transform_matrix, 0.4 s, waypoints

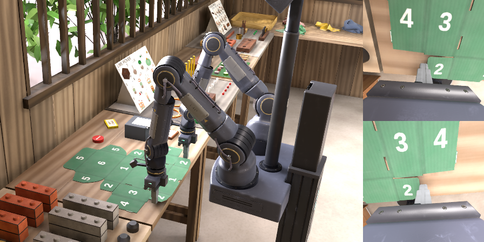R 382 -124 19, 0 -1 -100, 11 -99 1, 0. L 341 255 21, -1 1 -100, 11 -99 -1, 0. Base. Camera -310 1539 1030, 36 -83 -42, -90 -42 6
right matrix: 0.994 0.110 -0.002 0.382 0.110 -0.994 -0.010 -0.124 -0.003 0.010 -1.000 0.019; gripper: 0.000
left matrix: 0.994 0.111 -0.005 0.341 0.111 -0.994 0.010 0.255 -0.004 -0.011 -1.000 0.021; gripper: 0.000
base: 0.000 0.000 0.000

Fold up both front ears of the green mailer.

right matrix: 0.994 0.112 -0.002 0.381 0.112 -0.994 -0.003 -0.108 -0.002 0.002 -1.000 0.052
left matrix: 0.994 0.110 -0.002 0.343 0.110 -0.994 0.000 0.238 -0.002 0.000 -1.000 0.054
